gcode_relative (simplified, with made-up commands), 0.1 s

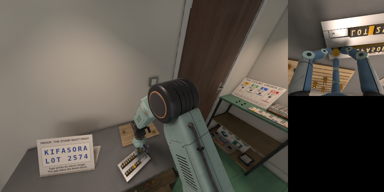R 420 67 47, -1 0 -100, 28 96 0, 29, tips 0 -23 146, 20 11 147, -19 11 146. Base. Camera 54 178 726, 80 -31 -52, -36 -93 0

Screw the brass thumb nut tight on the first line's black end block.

G91 G1 X0.0 Y-0.2 Z-0.6 A0.0 B0.0 C11.8 S29.3
